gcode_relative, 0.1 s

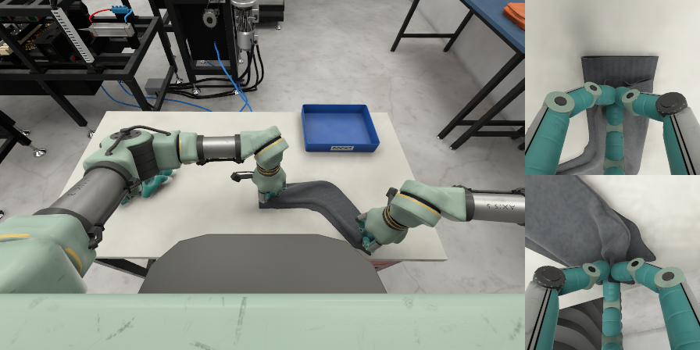R 289 -296 875, 3 2 -100, -80 -60 -4, 2, tips 0 -11 144, 7 3 142, -8 3 142. L 423 -23 875, 0 -4 -100, 83 55 -2, 0, tips 0 8 144, 7 0 142, -7 -1 142. Base. Head 0 57. Camera 95 -2 1503, 54 0 -84, 0 -100 0

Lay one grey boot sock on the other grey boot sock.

T1 G91 G1 X-1.2 Y0.7 Z-1.7 A0.0 B0.0 C0.0 S11.8
T2 G91 G1 X-0.8 Y0.5 Z-1.7 A0.0 B0.0 C0.0 S17.1
